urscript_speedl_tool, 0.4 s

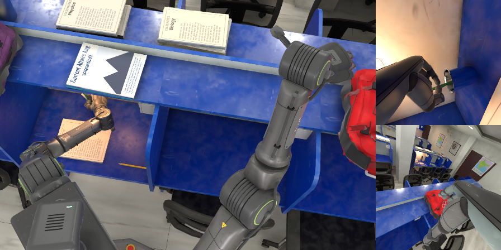R 333 800 527, 2 98 20, 87 -11 49, 114, tips 18 -13 147, 25 124 148, 5 125 149, -15 125 145, -33 123 122. L -410 1696 943, -77 54 34, -40 1 -92, 0, tips 21 -43 128, 22 -63 130, 8 -52 80, -11 -49 71, -26 -49 64. Camera 2563, 4 90 43, 100 -4 0

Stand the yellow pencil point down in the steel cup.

speedl(in_tool([0.000, 0.000, 0.000, 0.00, 0.00, 0.00]), a=5) # right
rq_move(0) # right
set_thumb([0.000, 0.000, 0.000]) # right
set_index([0.000, 0.000, 0.000]) # right
set_middle([0.000, 0.000, 0.000]) # right
set_ring([0.000, 0.000, 0.000]) # right
set_little([0.000, 0.000, 0.000]) # right
speedl(in_tool([0.000, 0.000, 0.000, 0.00, 0.00, 0.00]), a=5) # left
rq_move(234) # left
set_thumb([0.000, 0.014, 0.000]) # left
set_index([-0.003, -0.027, 0.000]) # left
set_middle([0.000, -0.002, 0.014]) # left
set_ring([0.000, 0.006, 0.012]) # left
set_little([-0.001, 0.005, 0.017]) # left
